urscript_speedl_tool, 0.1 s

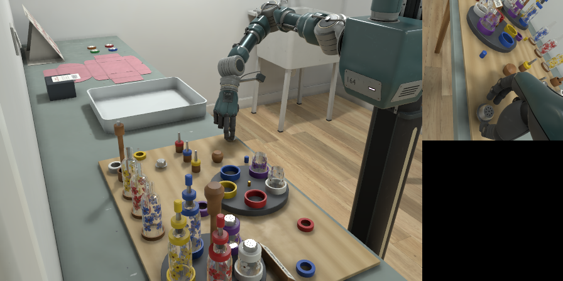R 68 579 1157, 0 100 0, -16 0 -99, 39, tips 15 20 125, 24 73 125, 6 74 125, -10 40 66, -21 39 60. Base. Camera 621, 0 47 88, 100 0 0

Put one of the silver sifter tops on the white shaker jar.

speedl(in_tool([0.003, 0.004, 0.009, 0.00, 0.00, 0.00]), a=5)
rq_move(174)
set_thumb([0.000, 0.000, 0.000])
set_index([0.000, -0.016, 0.000])
set_middle([0.000, -0.015, 0.000])
set_ring([0.000, 0.000, 0.000])
set_little([0.000, 0.000, 0.000])
set_base([0.000, 0.000, 0.00])
